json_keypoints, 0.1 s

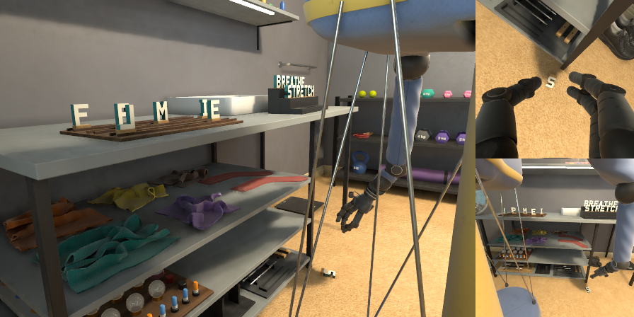R 418 -713 286, 52 23 -82, 59 -79 15, 49, tips 0 -36 177, 15 35 178, -15 35 178. Base. Camera -118 645 906, 64 -74 -21, -76 -65 -2
{"arm": {"points": [355.2, -740.2, 384.3, 397.5, -685.8, 280.3, 437.9, -740.3, 290.8], "thumb": [0.0, -36.2, 176.5], "index": [15.2, 35.1, 177.8], "middle": [-15.2, 34.9, 178.3]}, "base": [0.0, 0.0, 0.000]}

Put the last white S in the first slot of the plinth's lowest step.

{"arm": {"points": [354.7, -740.1, 364.4, 397.1, -685.8, 260.3, 437.3, -740.1, 270.8], "thumb": [0.0, -36.0, 177.1], "index": [15.2, 34.6, 177.7], "middle": [-15.2, 35.0, 178.2]}}
